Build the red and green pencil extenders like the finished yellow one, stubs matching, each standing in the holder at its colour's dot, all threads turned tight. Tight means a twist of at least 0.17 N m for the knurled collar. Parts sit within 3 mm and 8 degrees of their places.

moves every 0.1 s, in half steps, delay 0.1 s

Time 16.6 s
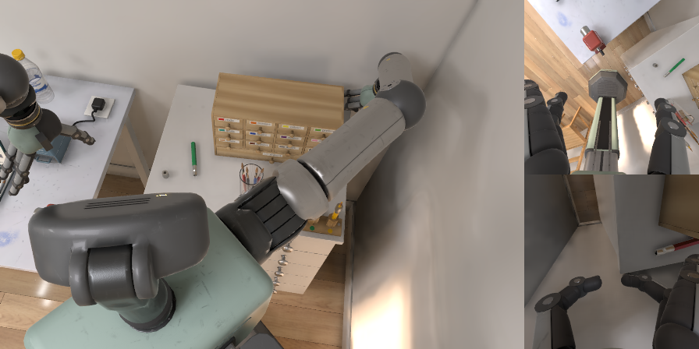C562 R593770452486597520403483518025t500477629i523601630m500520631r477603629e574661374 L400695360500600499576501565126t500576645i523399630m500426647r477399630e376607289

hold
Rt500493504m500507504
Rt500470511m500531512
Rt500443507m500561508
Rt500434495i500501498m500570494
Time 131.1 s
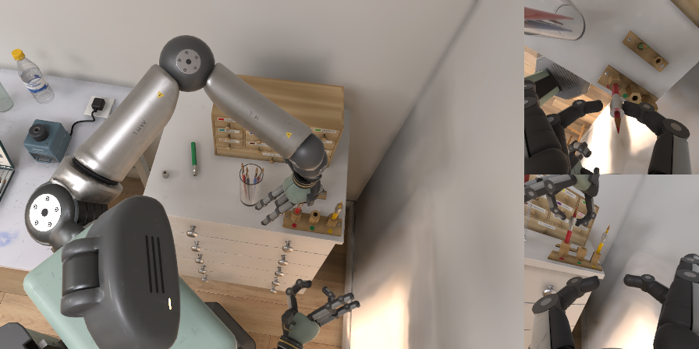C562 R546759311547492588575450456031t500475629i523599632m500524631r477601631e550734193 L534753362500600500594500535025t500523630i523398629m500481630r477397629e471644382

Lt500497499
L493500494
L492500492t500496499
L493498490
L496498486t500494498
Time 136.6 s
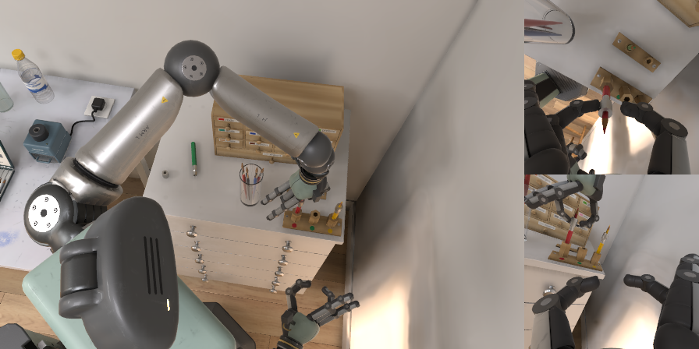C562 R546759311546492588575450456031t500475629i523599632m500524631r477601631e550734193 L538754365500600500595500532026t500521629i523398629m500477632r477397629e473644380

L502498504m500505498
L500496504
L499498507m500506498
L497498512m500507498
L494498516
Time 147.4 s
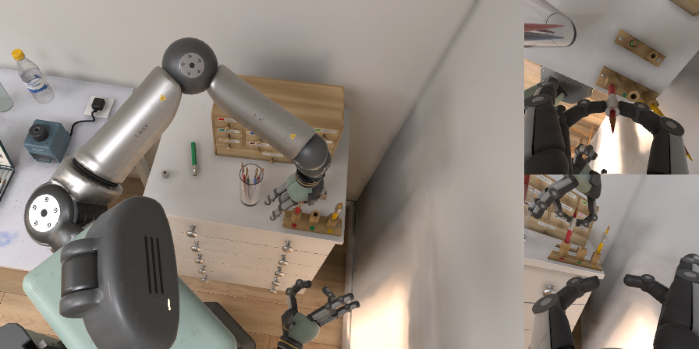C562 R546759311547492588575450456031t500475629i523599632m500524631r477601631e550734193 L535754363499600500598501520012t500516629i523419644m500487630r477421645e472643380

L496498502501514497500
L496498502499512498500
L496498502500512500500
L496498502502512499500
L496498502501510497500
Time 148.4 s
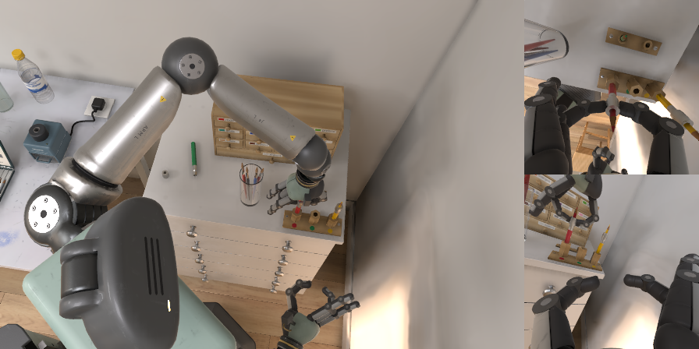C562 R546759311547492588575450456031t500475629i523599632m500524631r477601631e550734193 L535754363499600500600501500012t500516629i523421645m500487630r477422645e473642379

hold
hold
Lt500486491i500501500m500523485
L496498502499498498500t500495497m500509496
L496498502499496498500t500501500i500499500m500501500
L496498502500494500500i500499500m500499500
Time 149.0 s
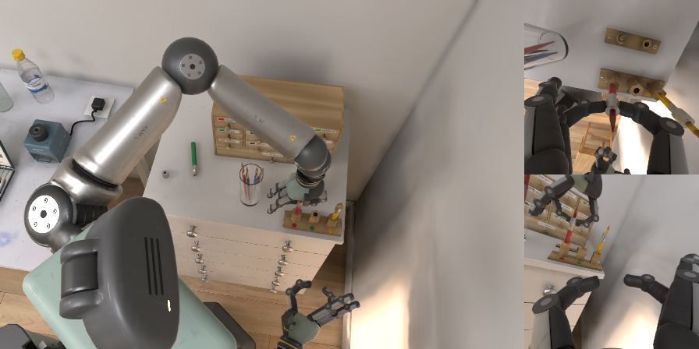C562 R546759311547492588575450456031t500475629i523599632m500524631r477601631e550734193 L535754363499600500600501497012t500516629i523422645m500487630r477422645e473642379

L498500501502490499500t500501500
L497500499500484500500m500499500
L497498499499474498500t500503500m500497500
L497498499499458498500t500505500i500493496m500495500r500492496
L496500500500436500500i500487492m500495500r500486492e501514508
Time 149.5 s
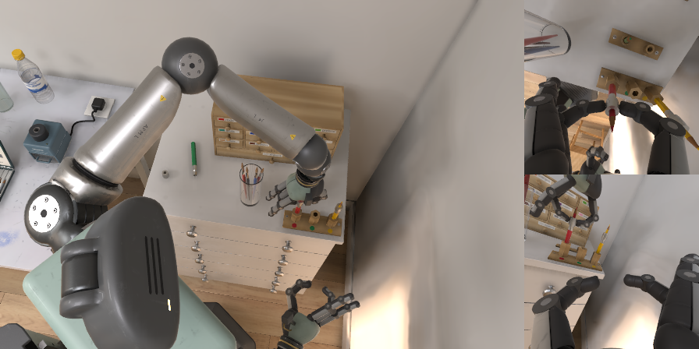C562 R546759311547492588575450456031t500475629i523599632m500524631r477601631e550734193 L535754363500600500599500511017t500519629i523420645m500484631r477422645e472643380

L497500499500422500500t500502500i500483489m500497500r500484491
L497498499500432500500i500487491m500499500r500485490
L497498499500450500500t500499500i500489492r500488491
L498498501500472500500i500493494
Li500495496r500495496
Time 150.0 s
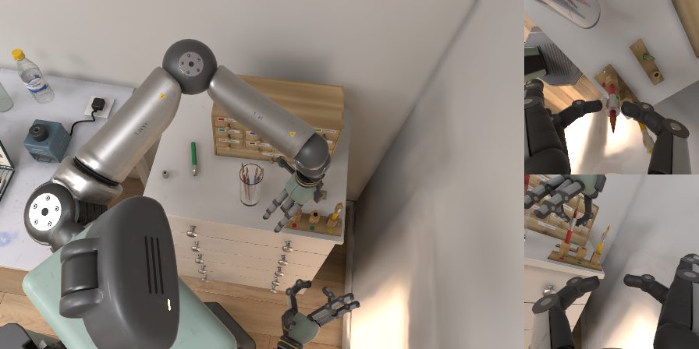C562 R546759311547492588575450456031t500475629i523599632m500524631r477601631e550734193 L535754363500600500576500565024t500522629i523402633m500480631r477403634e472647383

hold
Li500497497
Lt500499500i500498498m500502500
Lt500495500i500499499m500505500
Lm500505500
L497498499500502500500m500505500
Lt500497500m500505500
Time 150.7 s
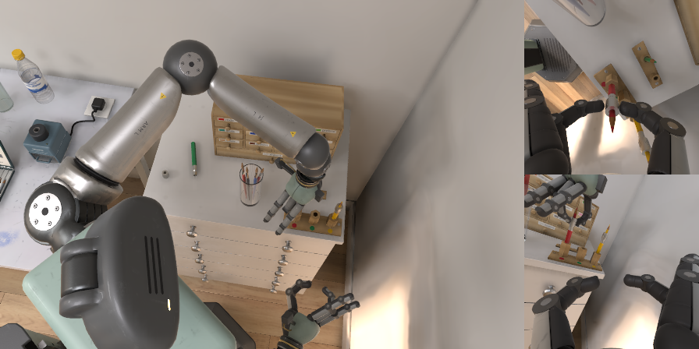C562 R546759311547492588575450456031t500475629i523599632m500524631r477601631e550734193 L536754363499600500574500567017t500518629i523399631m500484631r477398630e472647383

L496498500500502500500t500499499m500506497
Lt500491494i500501501m500517489r500503502
L497500499499506498500t500484489i500504503m500526480r500506505
L498498501499510498500t500482488i500507506m500527479r500506505
L496498502500516500500t500481488i500507505m500528479r500506505
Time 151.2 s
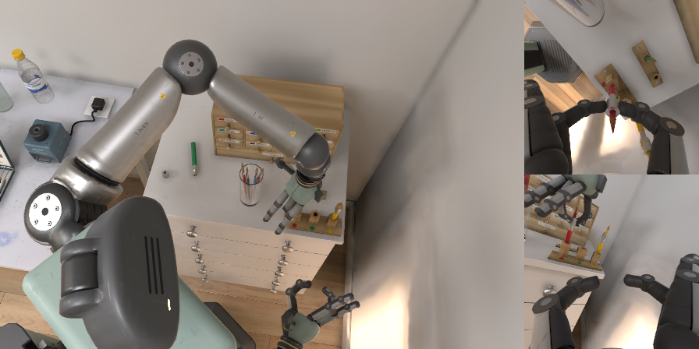C562 R546759311547492588575450456031t500475629i523599632m500524631r477601631e550734193 L535754363500600500576500565012t500517628i523401632m500487630r477401632e472647383

L498498501500522500500i500506505r500506505
L497498499502524499500i500507505r500507505
L498498501502524499500i500507504r500506504
L498498501500526500500i500504503m500529478
L497498499500526500500i500503502r500504502
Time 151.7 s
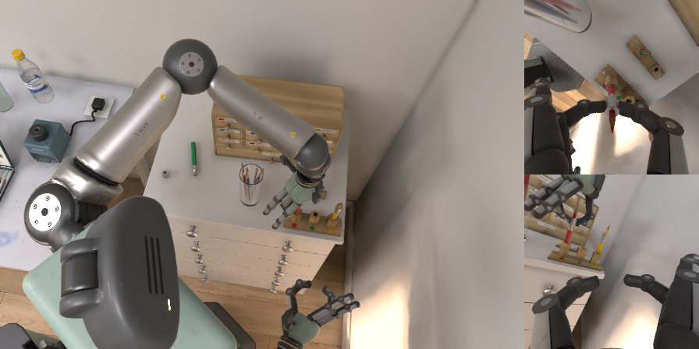C562 R546759311547492588575450456031t500475629i523599632m500524631r477601631e550734193 L535754363499600500587500549012t500516628i523411640m500487630r477410639e472646382

L496498500499524498500i500504502r500504502e500490494
L496498500499526498500i500501500r500504502
L496498502502526499500i500501500r500505503
L496498502502524499500i500502501r500505502
L496498502500518500500i500504502r500504502
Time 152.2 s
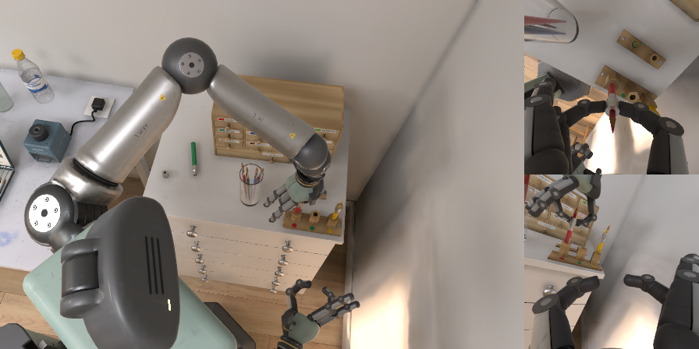C562 R546759311547492588575450456031t500475629i523599632m500524631r477601631e550734193 L535754363499600500596501527012t500516628i523415642m500487630r477416642e472644381

L498498501500494500500
Li500503501r500503501
Li500503501
hold
Li500503501
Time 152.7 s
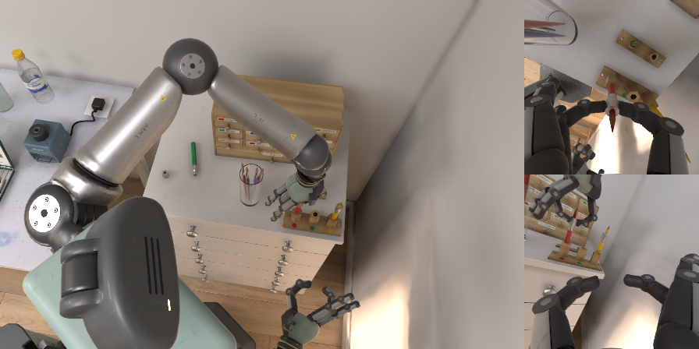C562 R546759311547492588575450456031t500475629i523599632m500524631r477601631e550734193 L535754363499600500597501526011t500516628i523421645m500487630r477423645e473644380

Lt500488493i500501500m500519489
Lt500498499i500499500m500504499
Lt500501500m500500501
Lm500499500
L496500500t500501499
Lt500501500m500500499
Lt500504500m500497499
Lt500509501i500490494m500491499r500489494
L497498499t500511500i500486492m500490500r500486492
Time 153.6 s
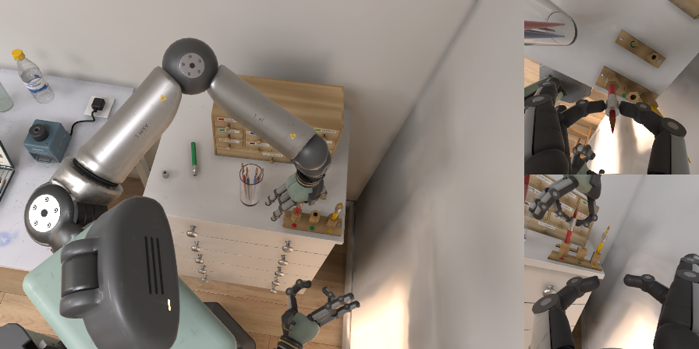C562 R546759311547492588575450456031t500475629i523599632m500524631r477601631e550734193 L535754363499600500597501526018t500519629i523420644m500484630r477422645e472644381

Lt500506500i500486492m500493500r500482490
Lt500502500i500487491r500485490
Li500491493r500489492
Lr500495495
Li500496496
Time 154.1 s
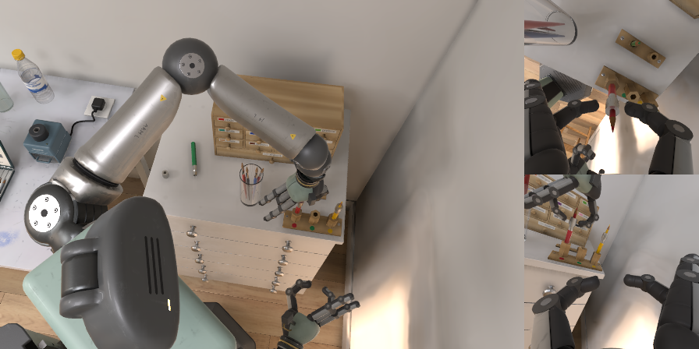C562 R546759311547492588575450456031t500475629i523599632m500524631r477601631e550734193 L535754363499600500597501526033t500526629i523401632m500475630r477402633e472644381

Lr500496496
Li500498498r500496496
Lr500496496
Li500497498
L497492499i500496496
L497480499i500497497
L496462500r500496496
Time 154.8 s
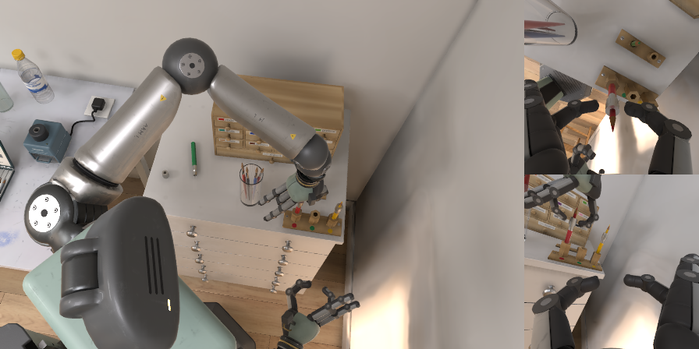C562 R546759311547492588575450456031t500475629i523599632m500524631r477601631e550734193 L535753363499600500597501526033t500526629i523399631m500475630r477402633e472643380

L494442500501500497500
L491420499501500493500
L488402497501502487500
L483392496503502481500r500496496e432440505
L479390496505502476500e421440503
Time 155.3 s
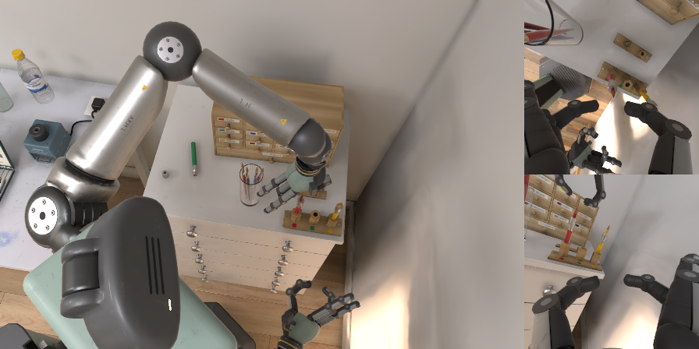C562 R546759311546492588575450456031t500475629i523599632m500524631r477601631e550734193 L535736362505600501597495525033t500526629i523397629m500475630r477403634e464633381

L471392499504504474500
L457400507504504474500
L439418519505504476500r500496497
L419446534506504482500
L405472547503504488500e375510529
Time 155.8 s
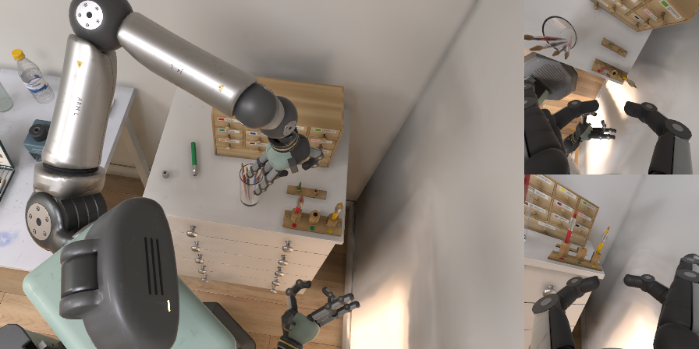C562 R546759311546492588575450456031t500475629i523599632m500524631r477601631e550734193 L525708364528596505593471521033t500526629i523397629m500475630r477403634e436621385

L401496553501504493500r500496496e379524527
L403514554501504497500
L406524555503506501500r500496497
L410532553504508505500r500497498
L414542554503508507500r500496497e426570525
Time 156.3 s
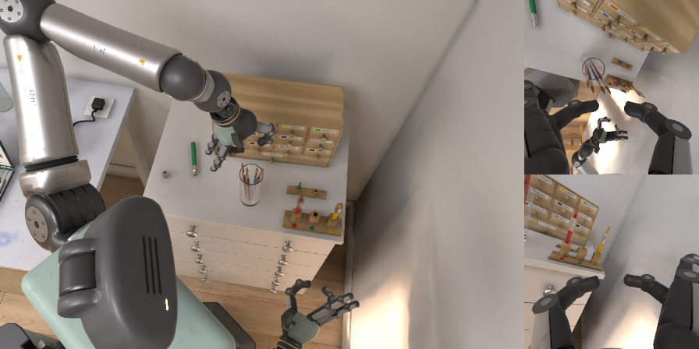C562 R546759311546492588575450456031t500475629i523599632m500524631r477601631e550734193 L500708378535594506592465516033t500526629i523397629m500475630r477401632e403629393

L419552556504512509500r500499499e435572521
L424560556505516511500e445562513
L431566553505518513500e460552508
L441574551504520516500e476544510
L449580550504522516500e489536509
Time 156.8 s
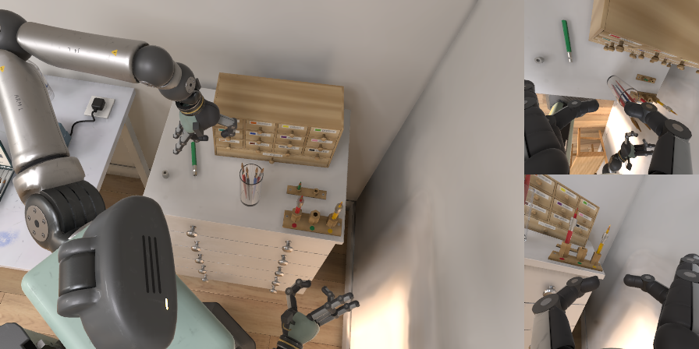C562 R546759311546492588575450456031t500475629i523599632m500524631r477601631e550734193 L478723393528596505596472502033t500526629i523397629m500475630r477398629e385647397

L456584549505526517500
L459588548503528518500e516536517
L462592544501528519500e521532519
L466592543501528519500e526538521
L467594540503526516500
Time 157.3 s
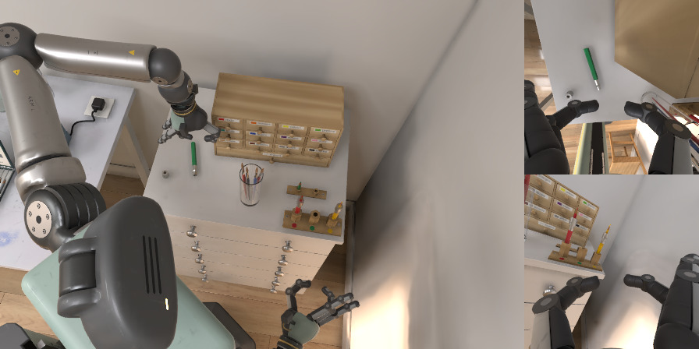C562 R546759311547492588575450456031t500475629i523599632m500524631r477601631e550734193 L466747407513599501597487478033t500526629i523397629m500475630r477398629e386657401

L471590534502524514500e529538518
L479576526500518511500e526534515
L485560517500512506500e520536511
L491542508502506504500e514528507
L496530502e509518505
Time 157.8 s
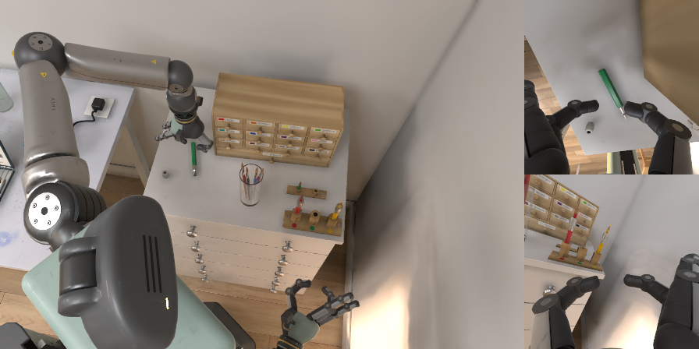C562 R546759311547492588575450456031t500475629i523599632m500524631r477601631e550734193 L460770416501600500591499459033t500526629i523397629m500475630r477398629e393668405

L500518500
L499508498
L499504498
hold
hold
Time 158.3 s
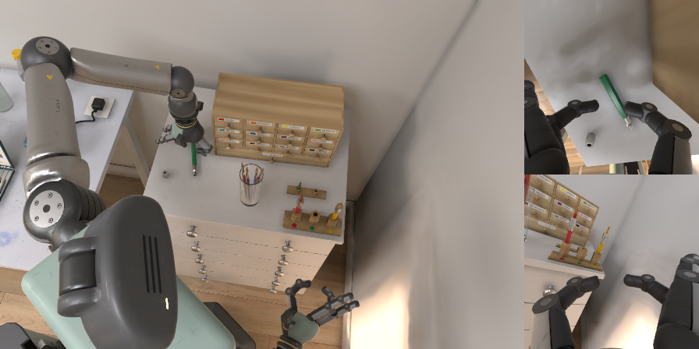C562 R546759311547492588575450456031t500475629i523599632m500524631r477601631e550734193 L459775416501600500591499459033t500526629i523397629m500475630r477398629e394670406

hold
hold
hold
L500498496
L502498495
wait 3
L499498498500502500500
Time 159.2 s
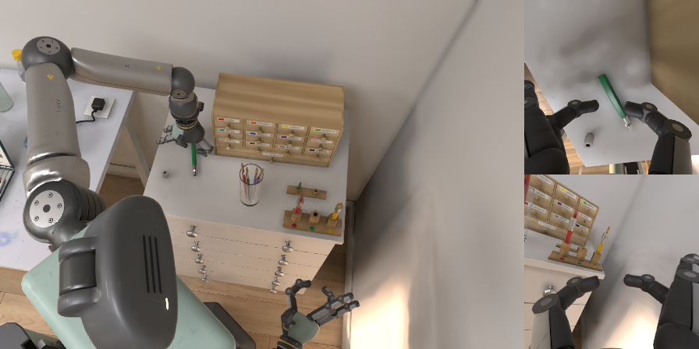C562 R546759311547492588575450456031t500475629i523599632m500524631r477601631e550734193 L460775416501600500591499459033t500526629i523397629m500475630r477398629e394670406

L501502497498504501500
L500506496499506503500
L500508496
L499506498e503512501
L497508499e498516501
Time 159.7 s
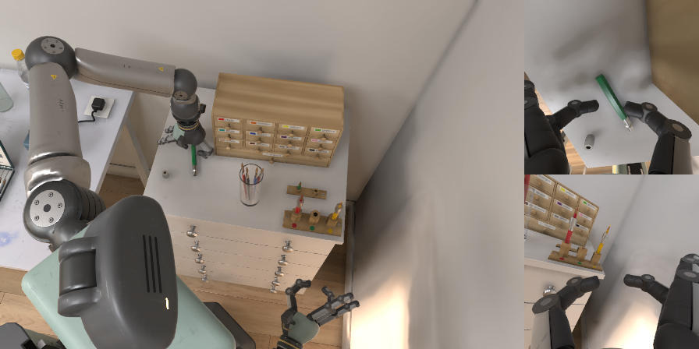C562 R546759311547492588575450456031t500475629i523599632m500524631r477601631e550734193 L460777416499600500590500456033t500526629i523397629m500475630r477398629e396671407

L497508499e498516501
L499508498e503506501
L499508498
L502506499
L499508498
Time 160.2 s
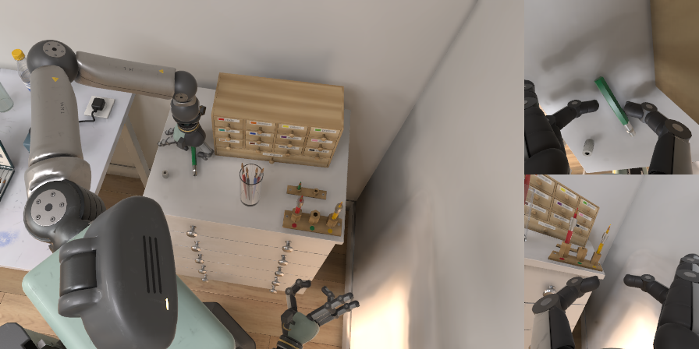C562 R546759311547492588575450456031t500475629i523599632m500524631r477601631e550734192 L460779416500600500590500456033t500526629i523397629m500475630r477398629e395673407

L498508496
L498506496
L499504498
L499504498
L499506498
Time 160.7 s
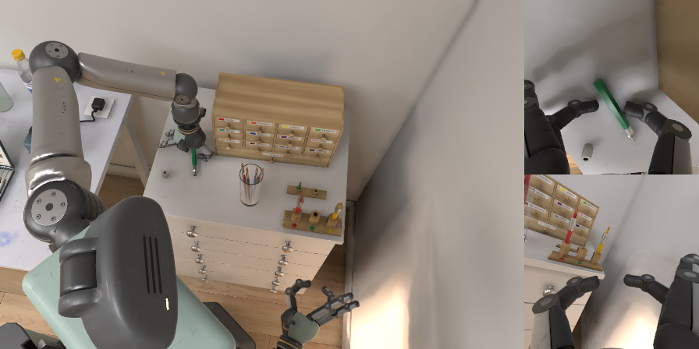C562 R546759311547492588575450456031t500475629i523599632m500524631r477601631e550734193 L460781416499600500590500456033t500526629i523397629m500475630r477398629e396674407

L499506498
L499498498
Lm500501501
hold
hold
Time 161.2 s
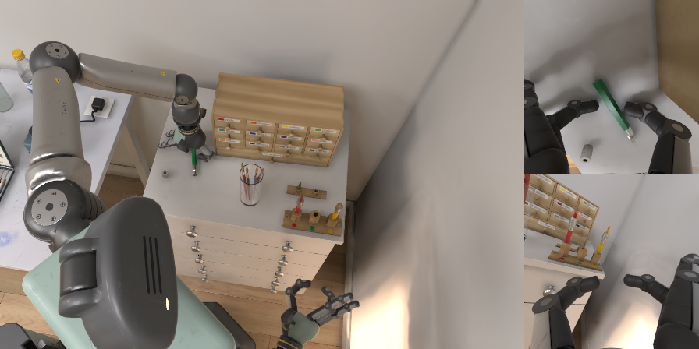C562 R546759311547492588575450456031t500475629i523599632m500524631r477601631e550735193 L460782415500600500590500456033t500526629i523397629m500476630r477398629e396674407

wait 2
Lt500497500m500503500
Lt500495500m500505500
hold
L497500499m500505500
Lt500497500m500505500
Lm500505500
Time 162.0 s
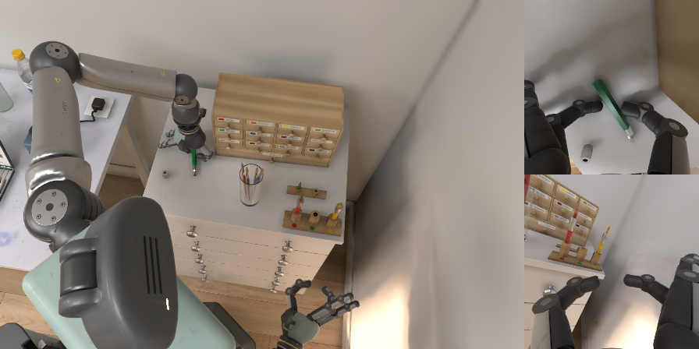C562 R546759311547492588575450456031t500475629i523599632m500524631r477601631e550734193 L460782415500600500590500456023t500522629i523397629m500482630r477398629e396674407

Lt500497500m500505500
L500500500t500496500m500505500
Lt500496500m500505500
L499502498t500500499i500501501m500501499
Lt500499499i500505504m500504498r500503503
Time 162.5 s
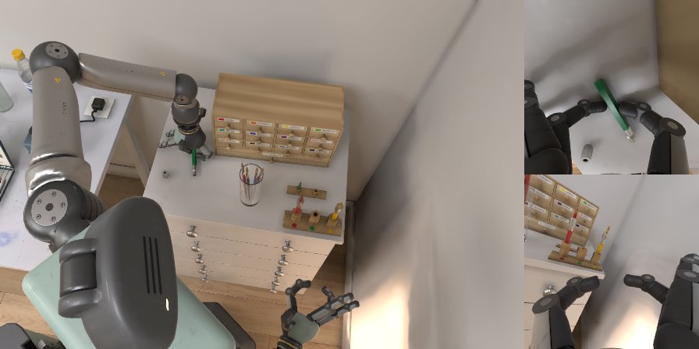C562 R546759311547492588575450456031t500475629i523599632m500524631r477601631e550734193 L460781416500600500590500456014t500519629i523397629m500487631r477398629e396674407

L499500498i500506505m500504497r500506505
Lt500497499i500506505m500505498r500506505
Li500506505r500506505
Li500506505r500506505
Lt500497499i500506505r500506505
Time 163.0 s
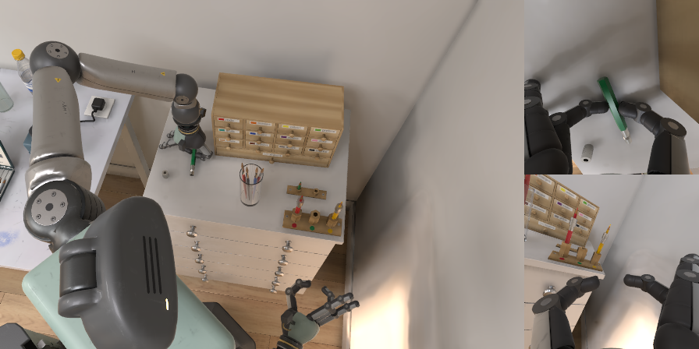C562 R546759311547492588575450456031t500475629i523599632m500524631r477601631e550734193 L460781416499600500590501456012t500518628i523402633m500489629r477402633e396674407

Lt500497499i500506505r500507505
L501500497t500497499i500506505m500503499r500504503
L501496497i500502501r500502501
L501490497i500501500m500504499
L499484498t500497499i500499499m500504499
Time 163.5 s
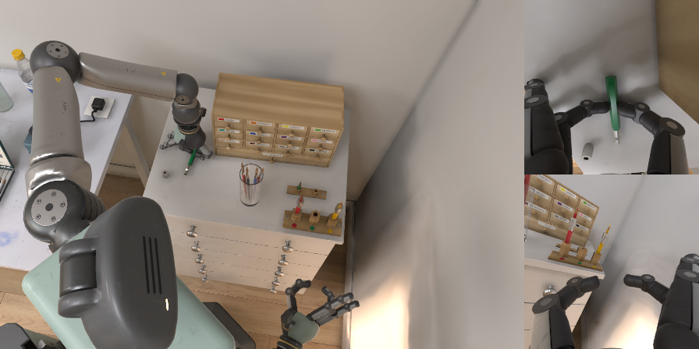C562 R546759311547492588575450456031t500475629i523599632m500524631r477601631e550734193 L460781416499600500590501456008t500516628i523405636m500491629r477405635e397674407

L499476498t500496499i500502501m500504499r500503502
L499464498i500503502m500505498
L499452498t500495498i500504503m500507497r500503502
L499438498t500494498i500503502m500508497r500502502
L498434496t500494497i500503502m500509496r500502502
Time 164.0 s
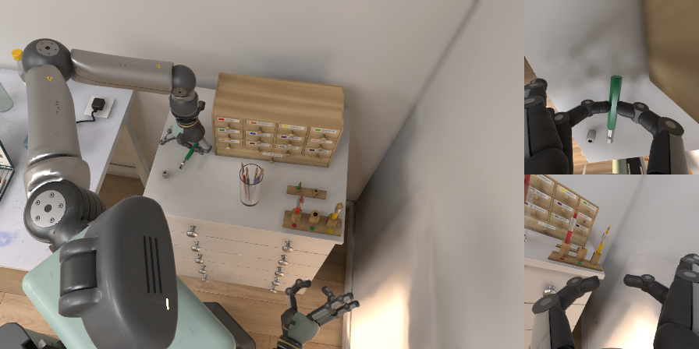C562 R546759311547492588575450456031t500475629i523599632m500524631r477601631e550734192 L460772416500600500590500456007t500516628i523408637m500491630r477408637e394672406

L499448498t500493497i500503502m500510495r500503502
L499466498t500492496i500503502m500512493r500500499
L499484498500500500500
Lt500491495i500503502m500514492r500502501
Lt500491495i500503502r500505503
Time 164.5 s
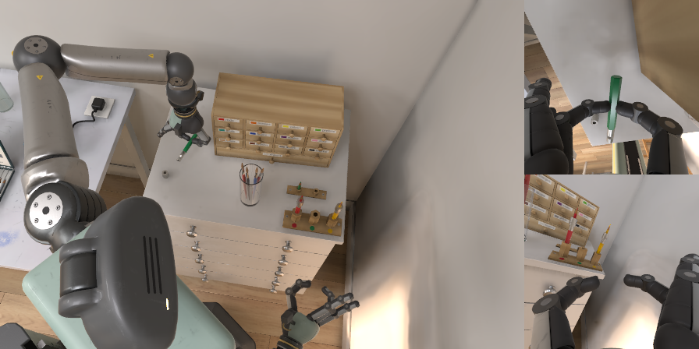C562 R546759311547492588575450456031t500475629i523599632m500524631r477601631e550734193 L459762416500600500590500456006t500515629i523411640m500491631r477409638e391669405

Lt500490494i500503502m500515491
R500498500499500498500t500497500m500503500 L501494497i500503501m500515490r500505503
R500496504494500492500t500494500m500506500 L503480497498500496500
R499490509490500482500 L507464495498498494500t500489493i500503501m500517489r500503502
R498486516485502474500 L509446492497496493500e486480493
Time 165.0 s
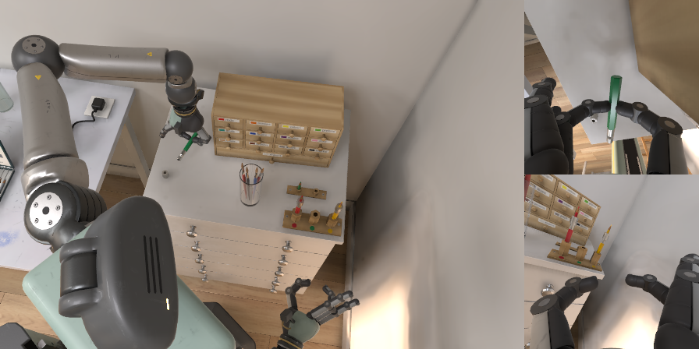C562 R546758312546492588572446457038t500472629i523599632m500527631r477601631e550734193 L460759415501600499590498456005t500515629i523416642m500492631r477416642e390668405

R499484522479502465500 L513428490498496490500t500488493i500503502m500518488r500503502e485466489
R498480527475500456500 L517410489496496486500e481466486
R498476531473500451500 L520400485494496485500t500487492i500504502m500519486r500503501e482460484
R499476533470500450500 L522398484495496487500e487462486
R499476533470500450500 L527396486493496488500e496456486
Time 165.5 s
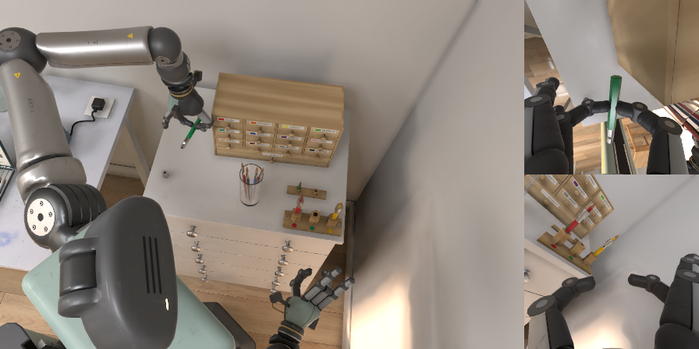C562 R546753320545494589544415472043t500469629i523599632m500530631r477601631e552736196 L465737413513599496591487460005t500514629i523420644m500491631r477420644e385660401

R499476533472500449500 L531400487491496489500i500502501r500502501e505448487
R499476533472500449500 L538404486490494491500e518440486
R498476531472498449500 L549408483489492494500e538434488
R498478531472498449500 L560416483487492499500e558428488
R501476532472498449500 L574428484484492504500e583422487
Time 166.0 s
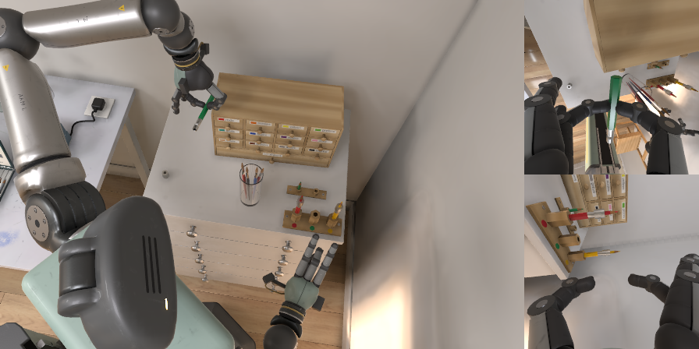C562 R545747329543498590498400499043t500469629i523599632m500530631r477601631e554738203 L476711409521597488591476467005t500514629i523422645m500491631r477422645e388646397

R500476535472498449500 L584440484482490510500e608422483
R500476535472498449500 L593452484481490512500e627438483
R499476533473496446500 L600466484481490512500e634452478
R500474535471496447500 L601478483480488509500e629470476
R498474538472496449500 L600488484482486503500
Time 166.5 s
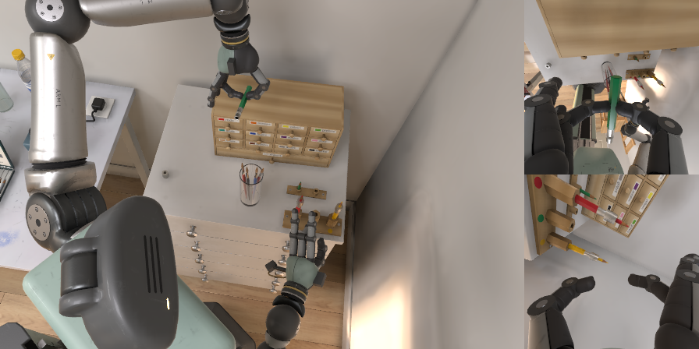C562 R545741340541502591450416524043t500468629i523599632m500530631r477601631e557740211 L501697405513595473596482480005t500514629i523422645m500491631r477422645e418627392

R497472538472494449500 L598500485484484498500
R497472538472494449500 L590510486486484493500
R497472540472494449500e520496548 L573514489487486490500
R496470543472492449500 L554514490490488491500
R499470544472492449500 L538510493494492492500
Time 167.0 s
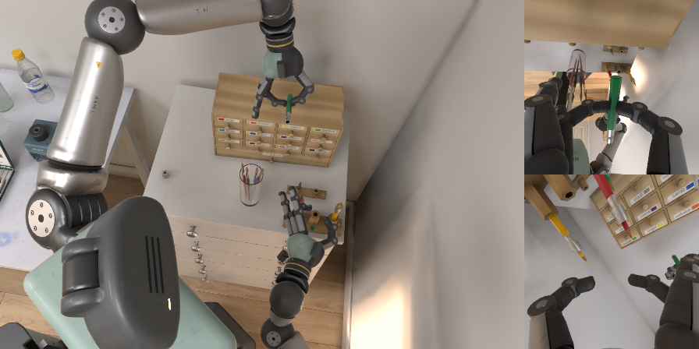C562 R545734351538507592417458538043t500469629i523599633m500530631r477601631e560741223 L526699401520590462597477496005t500514629i523422645m500491631r477422645e441631392

R499468544472492449500 L526506495495494493500
R498468546471490452500 L516502496
R499468548471490452500e533468558 L507500497499498498500
R501466549471490452500 L503500497
R499464550471488452500
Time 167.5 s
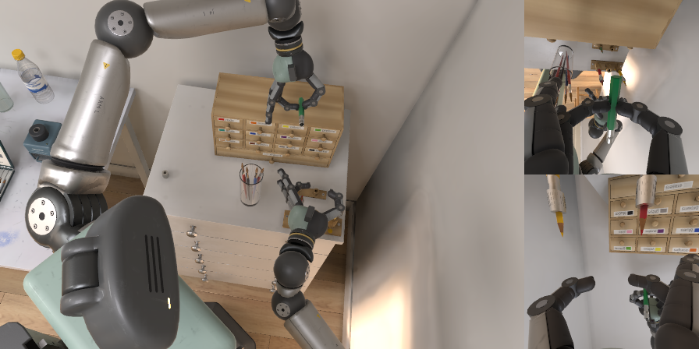C562 R546726364536515592407512535043t500469629i523599632m500530631r477601631e566737238 L532701400524588460597474501005t500514629i523422645m500491631r477422645e443636393

R498462553468486450500 L499498498499500498500
R498464553470484454500
R497466549474484459500e508482535
R497468545475484461500e486508545
R496470541475482461500e474520557 L497498497
